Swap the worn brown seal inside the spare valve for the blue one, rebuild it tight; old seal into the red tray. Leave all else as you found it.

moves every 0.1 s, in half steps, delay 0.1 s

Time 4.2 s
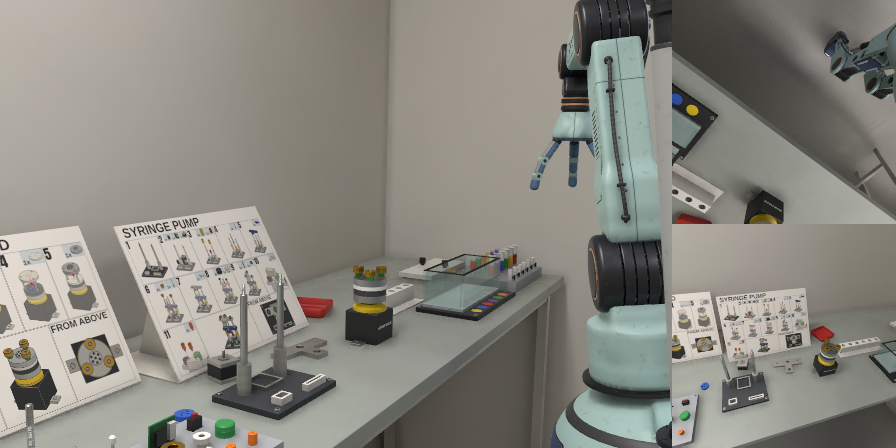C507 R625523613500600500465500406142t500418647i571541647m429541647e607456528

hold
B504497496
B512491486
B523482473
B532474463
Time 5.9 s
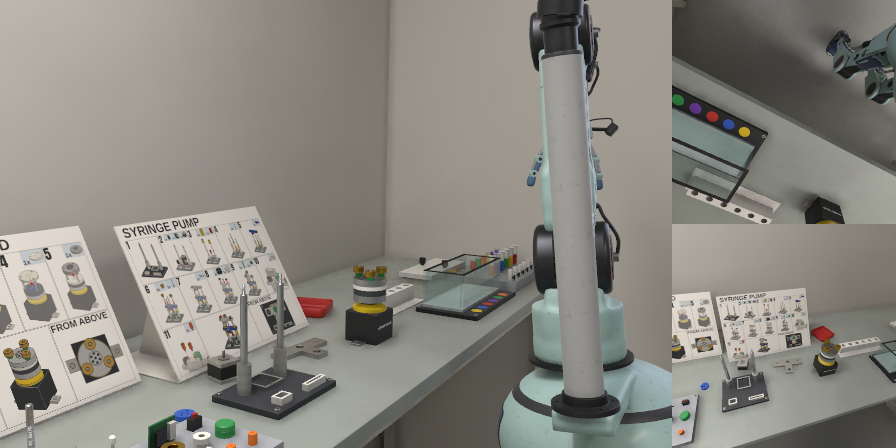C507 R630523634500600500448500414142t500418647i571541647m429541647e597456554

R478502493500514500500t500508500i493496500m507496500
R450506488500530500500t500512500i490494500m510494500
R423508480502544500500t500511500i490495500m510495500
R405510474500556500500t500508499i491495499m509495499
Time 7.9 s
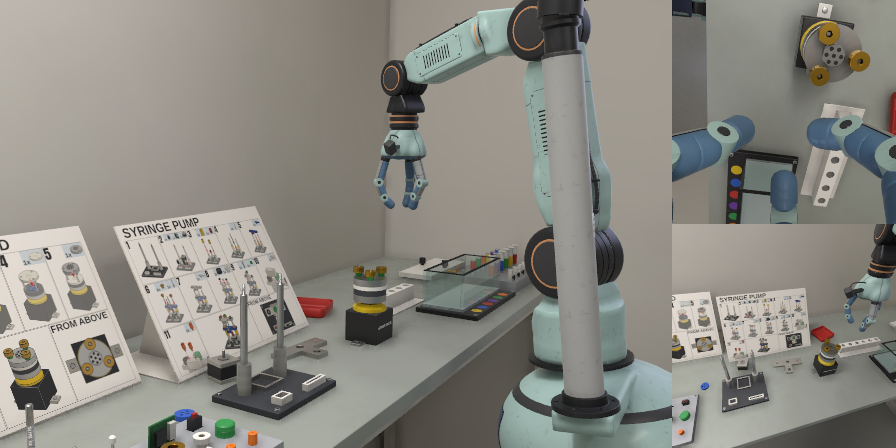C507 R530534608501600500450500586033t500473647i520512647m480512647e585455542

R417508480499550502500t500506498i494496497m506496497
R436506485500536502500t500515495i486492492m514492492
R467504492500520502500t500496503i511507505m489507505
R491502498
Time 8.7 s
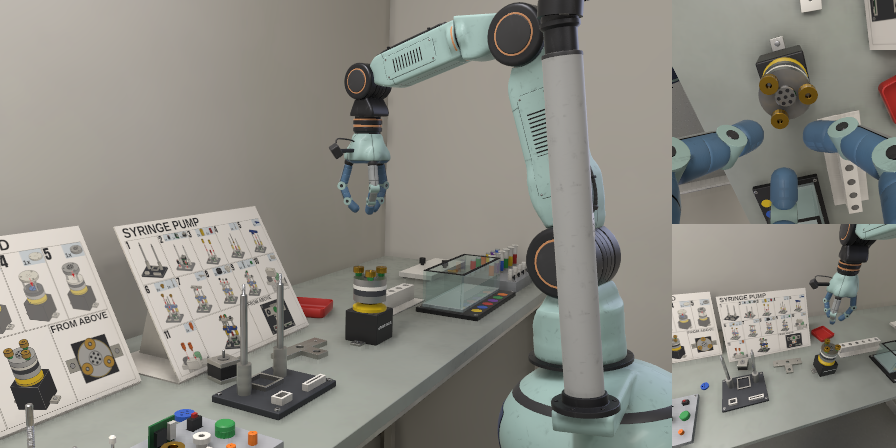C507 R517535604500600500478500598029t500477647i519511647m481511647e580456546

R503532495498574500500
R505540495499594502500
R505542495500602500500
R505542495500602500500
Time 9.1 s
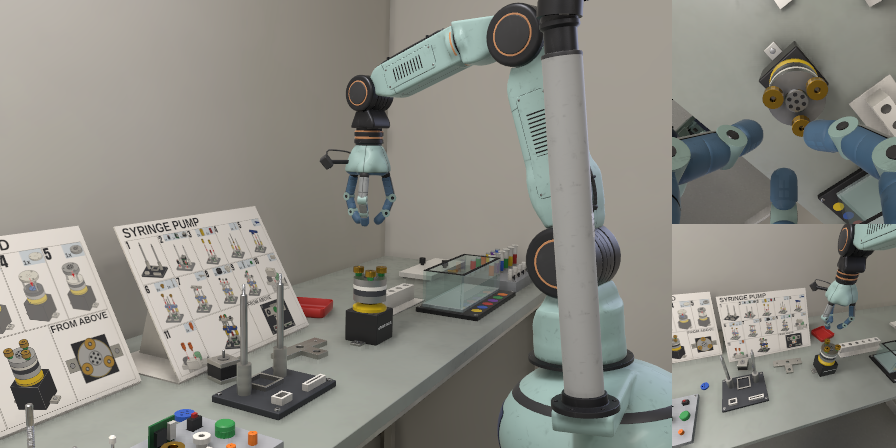C507 R518543603500600500541500591030t500477647i520511647m480511647e579457547

R504544493500604500500
R504542493500604500500
R505542495500604500500
R505542495500602502500
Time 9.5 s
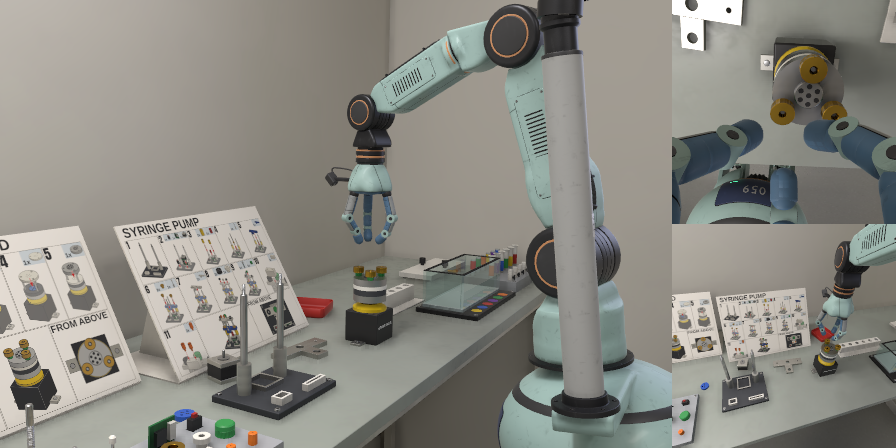C507 R519553602500600499594500535030t500477647i520511647m480511647e578457548

R505542495500602500500
R503540497500600500500
R501540498500594500500
R500532498500558500500
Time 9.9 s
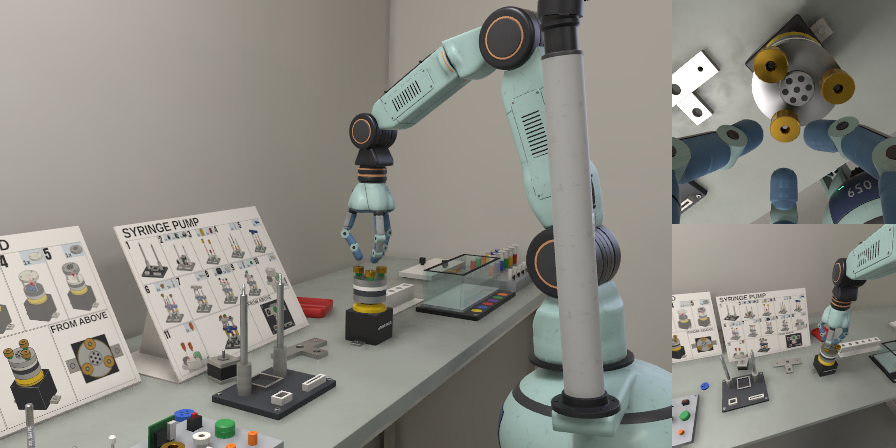C507 R519562601500600499592500462030t500477647i520511647m480511647e576458549

R500524500
R500522500
R500520500500500500500t500506500i496498500m504498500
R500512500
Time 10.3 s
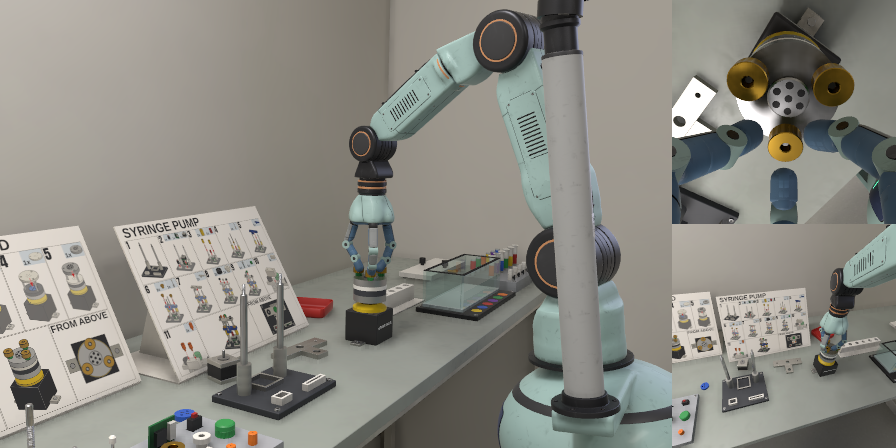C507 R519567601500600499589500454028t500478647i519511647m481511647e574459551

Rt500506500i495497500m505497500
Rt500506500i495497500m505497500
Rt500506500i498499500m505497500
Rt500504498i496498498m504498498
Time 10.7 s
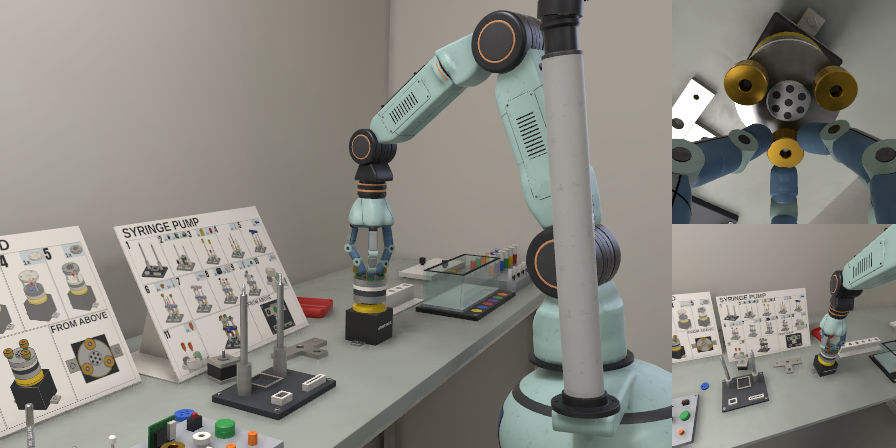C507 R519567601500600499589500454018t500484648i516509648m485509648e574459551

Rt500508495i489494494m510494494
Rt500511493i484491491m514492491
Rt500509495i488493493m511494493
Rm511494494
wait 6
R500498500500452500500
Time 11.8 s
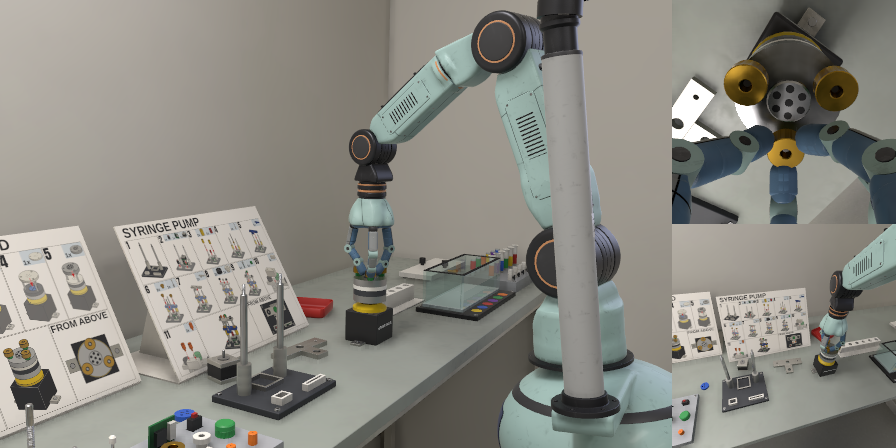C507 R519568601500600499589500454017t500484646i515508646m486508646e574459551

R500498500500402500500
R500498500502384500500t500509496i488492494m513496494
R500498500500382502500t500511495i487491493m515495493
R500498500500384500500t500512494i486489491m517494491
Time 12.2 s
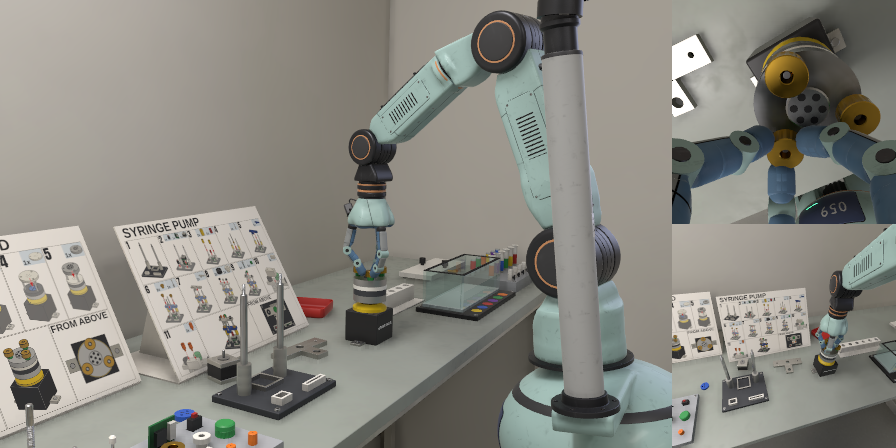C507 R519567601500600500598500521017t500485646i514509646m485507646e574459551

R500498500500382500500i485489491m517493491
R500498500500382500500
R500498502500384500500
R500498502500382500500
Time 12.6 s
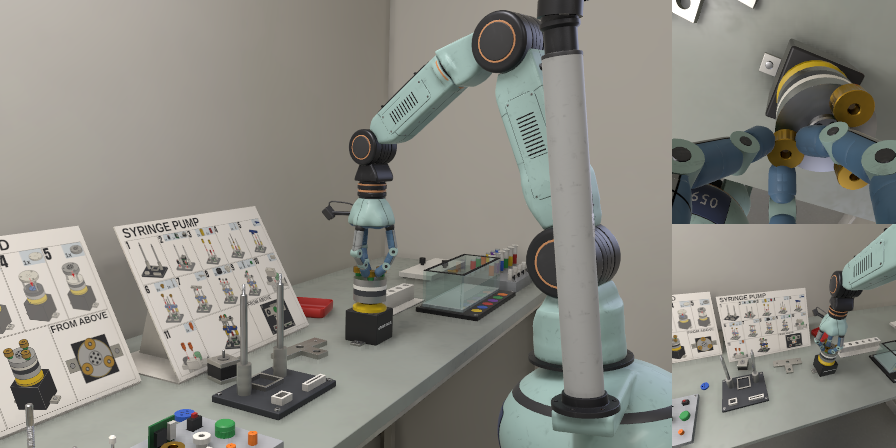C507 R519567601500600500546500589016t500485646i514509646m485507646e574459551

R499498502500382500500m518494491
R499498502500384500500
R498498500500384502500
R498498500500382502500
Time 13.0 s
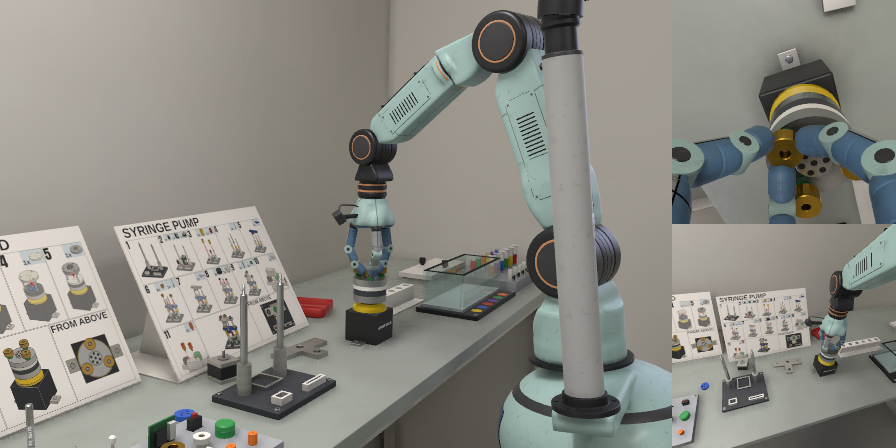C507 R520567601500600500460500592016t500484646i514508646m485507646e574459551

R498498500500384500500
R498498500500382500500
R498498500500384500500i486489491m518495491
R498498500502382500500
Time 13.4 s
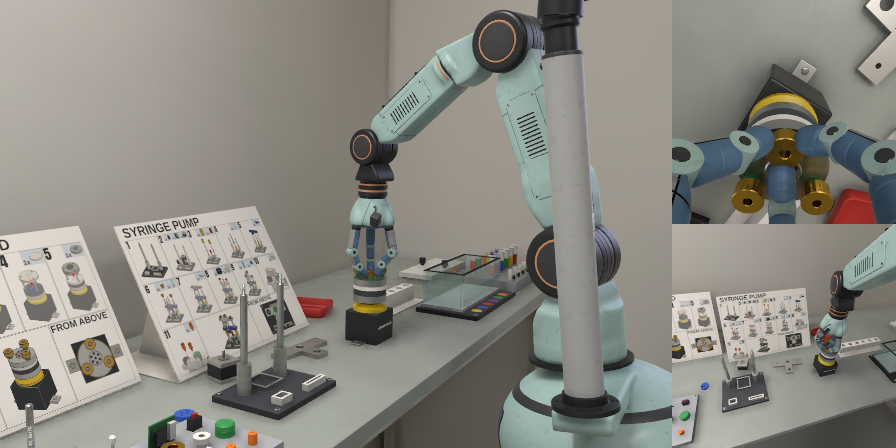C507 R520567601500600499404500528016t500484646i514508646m486507646e574459551

R498498499502382500500
R498498499500382500500
R498498499500384500500
R498498499500384500500
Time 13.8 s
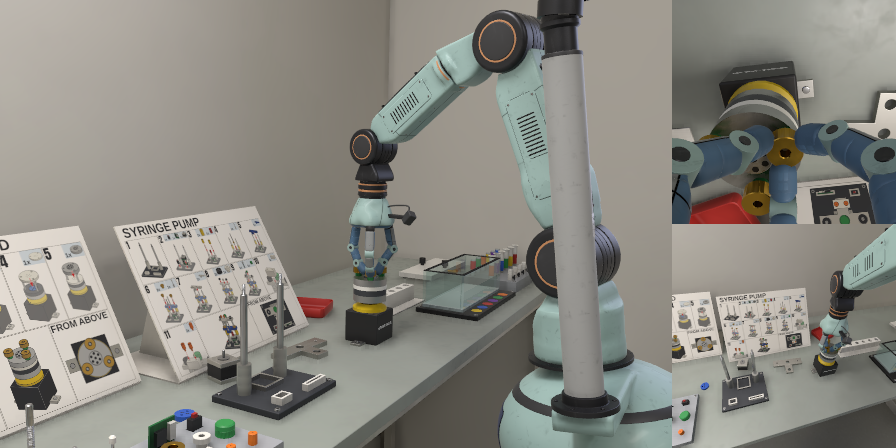C507 R520567601500600500418500443016t500484646i515508646m486507646e574459551

R500498498500382500500
R500498498500384500500
R500498498500384500500
R500498498500384500500
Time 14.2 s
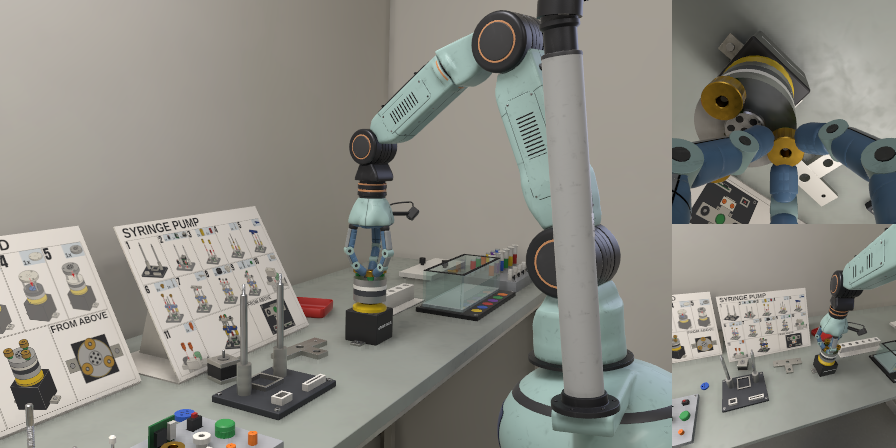C507 R519567601500600499492499400016t500484646i515507646m487508646e574459551

R500498498502392500500t500510496i488493494m512496494
R500498500502430500500t500503499i496497498m504499498
R502498500500472500500t500499500i501500500m499500500
Rt500497500i502501500m497501500
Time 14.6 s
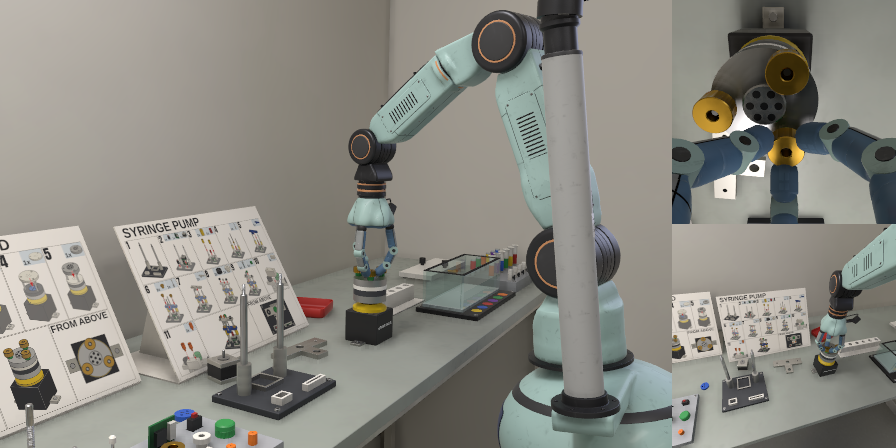C507 R519567601500600500553500415018t500484647i516508647m486508646e574459551

Rt500497500i503501500m498502500
hold
Ri501501500m499501500
Rt500499500m498501500
Ri500501500
Rt500499500
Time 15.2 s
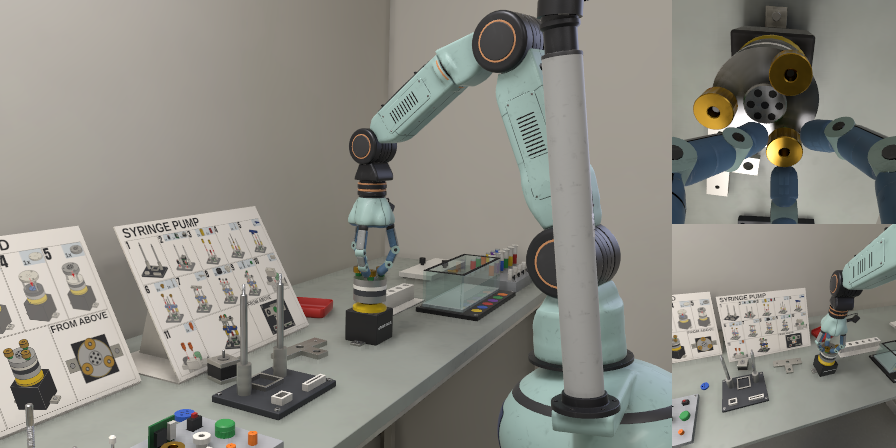C507 R519567601500600500554500416026t500479647i519510647m482511646e574459551

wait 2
R498502500500550500500
R498502500500598500500
R500500500500614500500
R500498500500616500500
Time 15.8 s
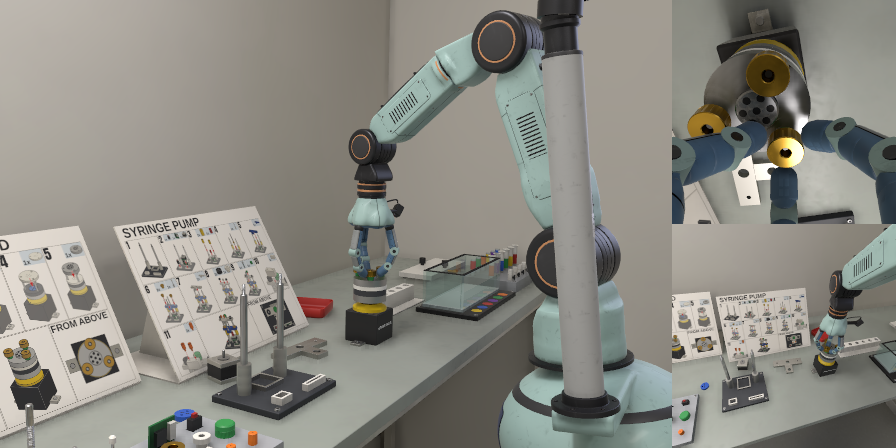C507 R519567601500600500510500400026t500479647i519510647m482511646e574459551

R500500500500616500500
R500500500500614500500
R500500500500618500500
R500500500500618500500
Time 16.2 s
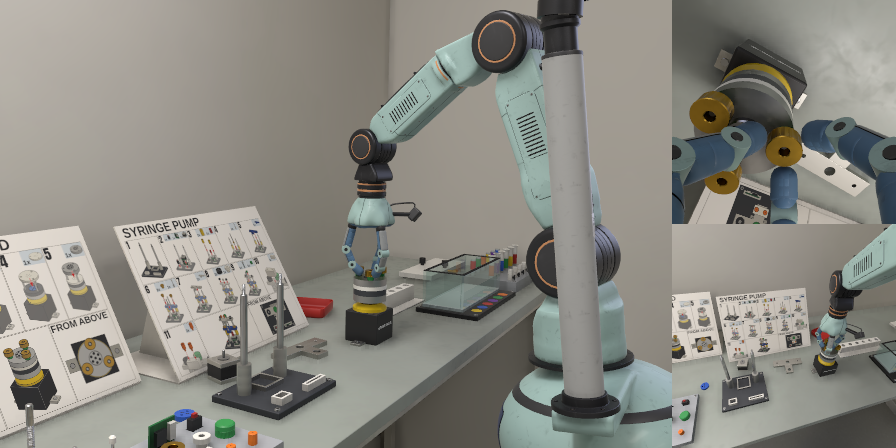C507 R519567601500600500429500429026t500479647i519510647m482511646e574459551

R500500500500616500500
R500500500498616500500
R500500500499616502500
R500500500500616500500
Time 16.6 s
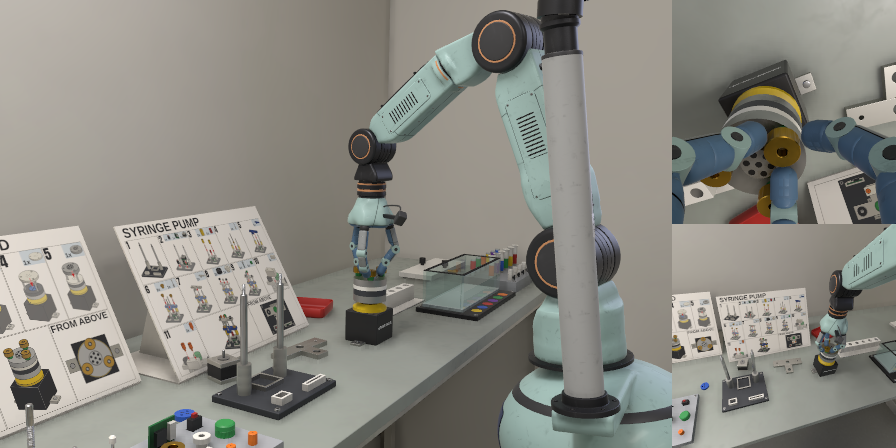C507 R519567601500600499400500509026t500479647i519510647m482511646e574459551

R500500500500618500500
R500500500500616500500
R500500500500618500500
R500500500500616500500
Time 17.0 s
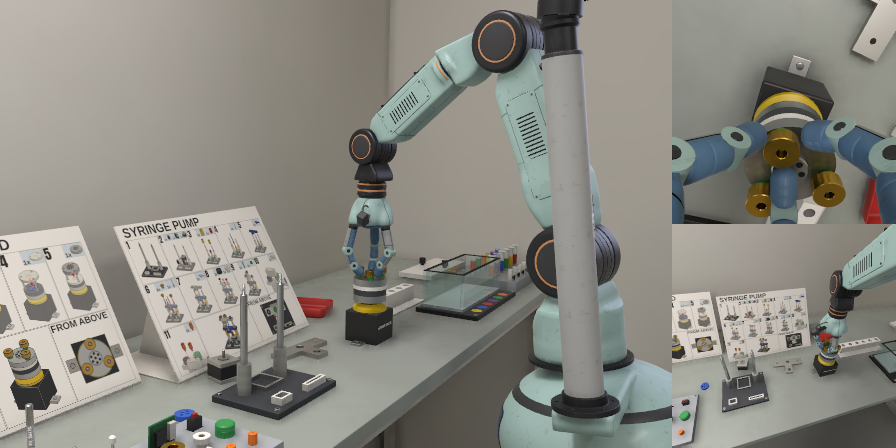C507 R519567601500600500444500583026t500479647i519510647m482511646e574459551

R500500500500616500500
R500500500500616500500
R500500500500618500500
R500500500500616502500
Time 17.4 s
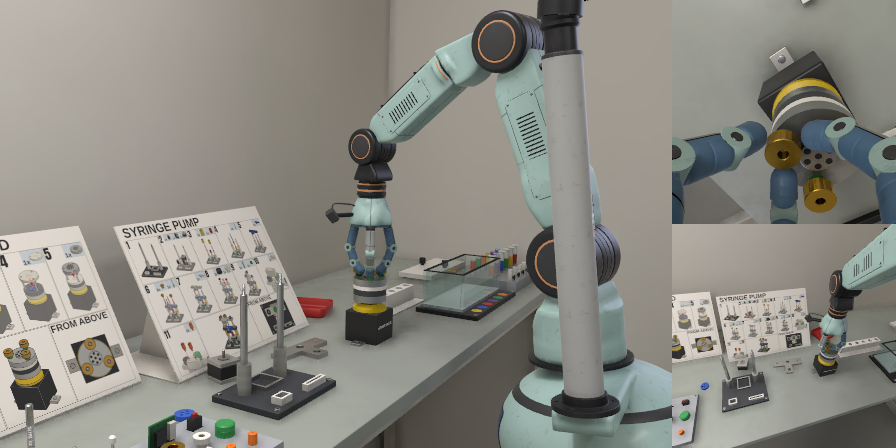C507 R519567601500600500529500596026t500479647i519510647m482511646e574459551

R500500500500616502500
R502500500500616500500
R500500500498618500500
R500500500500618500500
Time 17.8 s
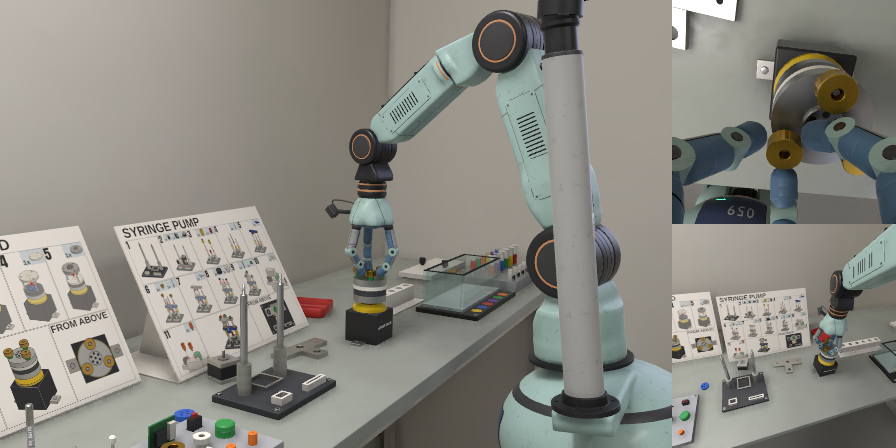C507 R519567601500600500592500539026t500479647i519510647m482511646e574459551

R500500500500618500500
R500500498500608500500t500505500i495498500m504498500
R500500500500570500500
R500500500500526500500t500505500i495497500m504498500
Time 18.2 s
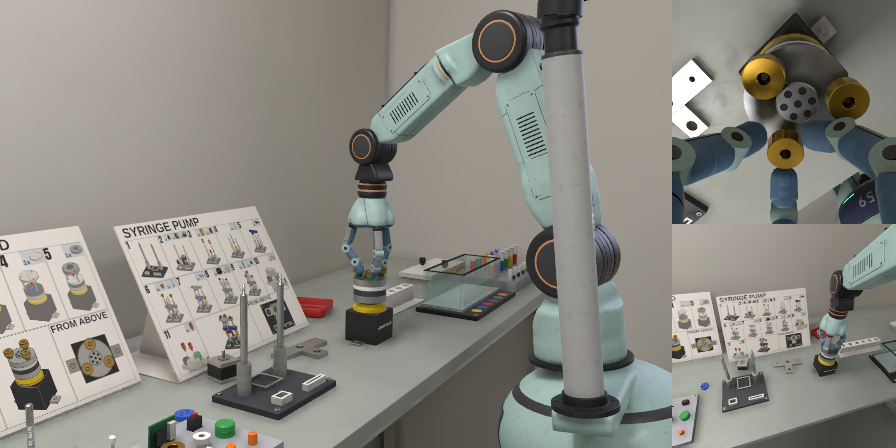C507 R519567601500600500591500459022t500482647i517510647m483510647e574459551

R500500500500506500500t500501499i499500499m504497500
Rt500504498i494497497m504497498
Rt500509496i488494494m510494495
Rt500510495i486493493m511493493
R500500500500492500500
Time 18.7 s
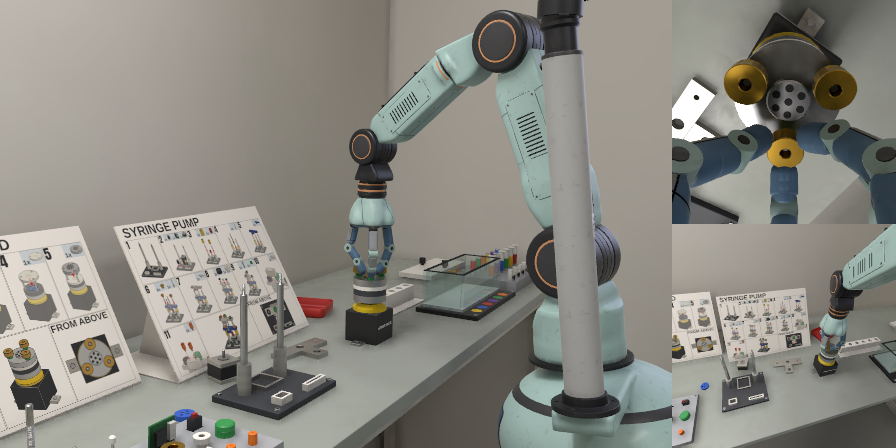C507 R519567601500600500589500454017t500484646i515508647m486508647e574459551

R500498498500452500500t500509496
R500498498500408500500m511494494
R500498500500386500500i487493493m512494494
R500498500500382500500t500511495i486491492m514493492
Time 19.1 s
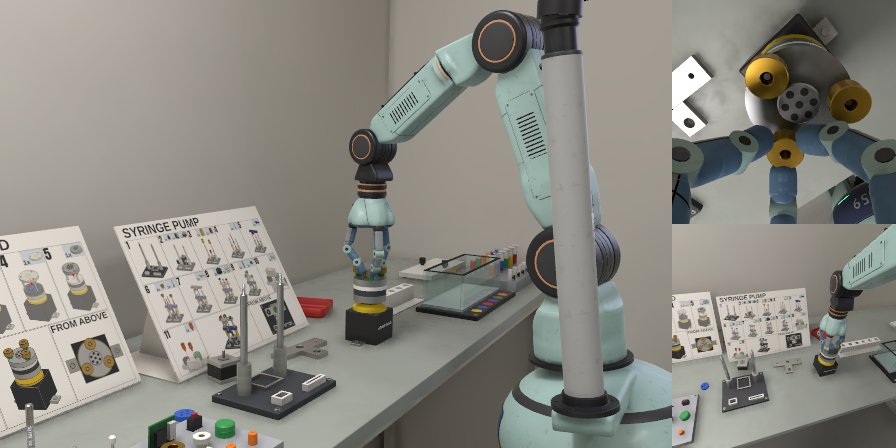C507 R519567601500600500600500499017t500484646i515509647m485508646e574459551

R500498500500384500500t500512494i485490491m516492491
R500498500500384500500i484490491
R500498500500382500500t500512494
R500498500500382500500
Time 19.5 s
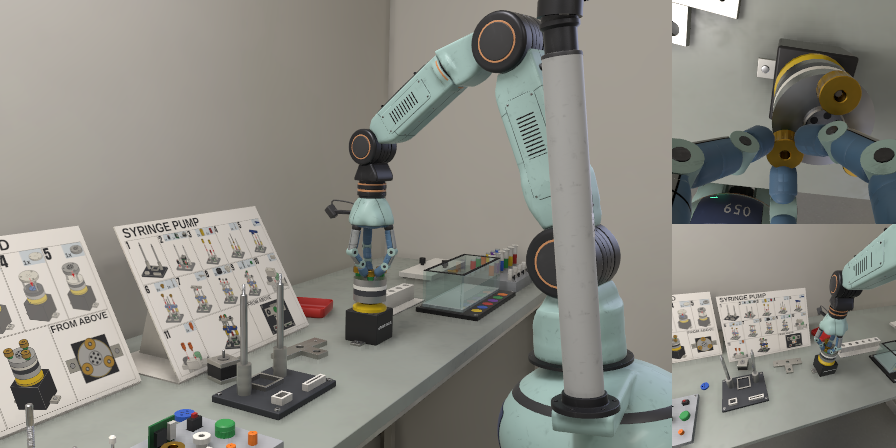C507 R519567601500600500564500577016t500485646i514508646m485508646e574459551

R500498500500384500500
R500498500500382500500
R500498500500384500500
R498498500500382500500
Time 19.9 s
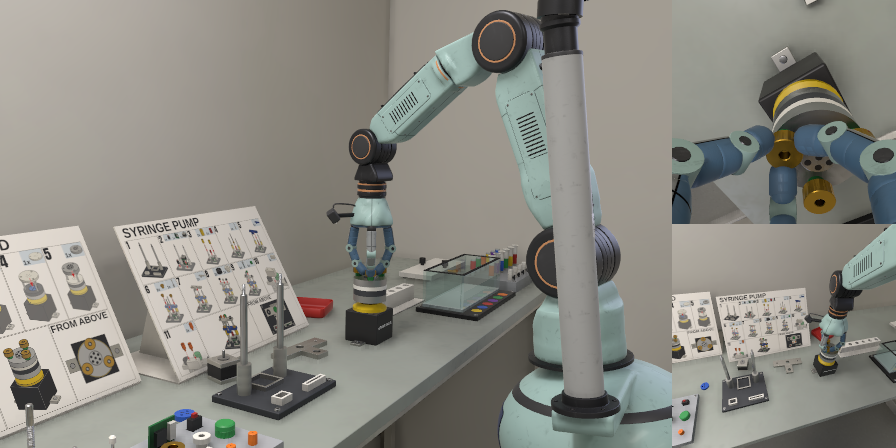C507 R519567601500600500481500598016t500484646i514508646m485508646e574459551

R498498500500382500500
R499498502500384500500m517493490
R499498502500384500500
R498498500500382500500
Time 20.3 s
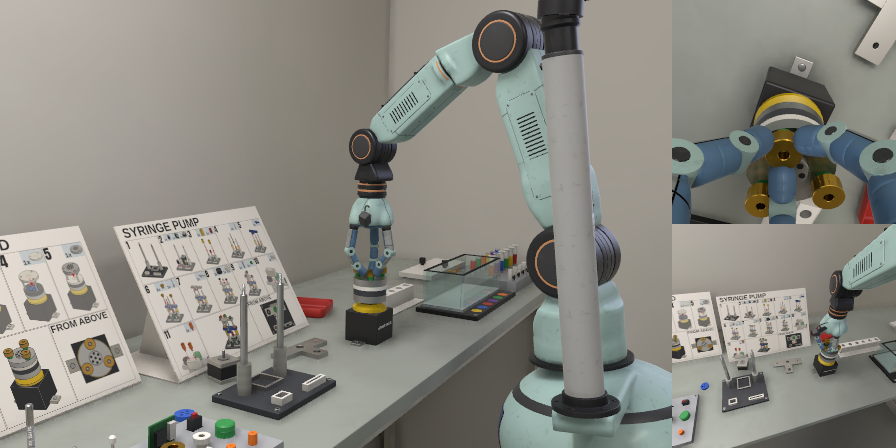C507 R520567601500600500412500548016t500484646i514507646m485507646e574459551

R498498500500384502500
R498498500500382502500
R498498500500384500500
R498498500502384500500
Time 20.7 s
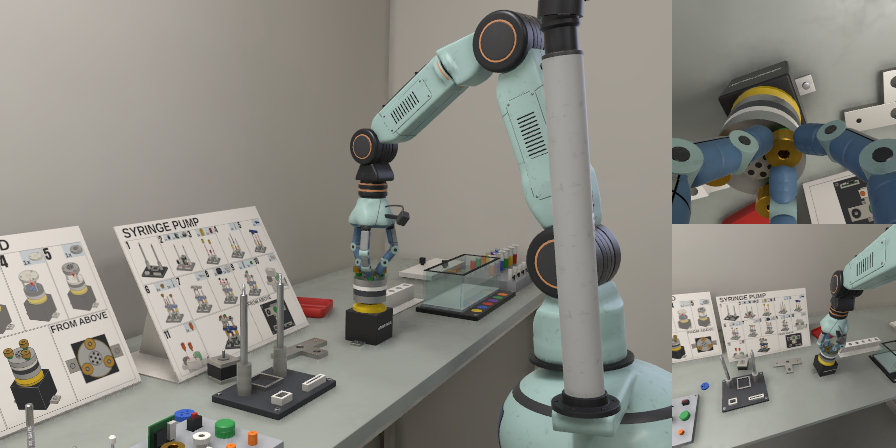C507 R520567601500600500407499463016t500484646i514507646m486508646e574459551

R498498500502382500500
R498498499500382500500
R498498499500384500500
R498498499500384500500
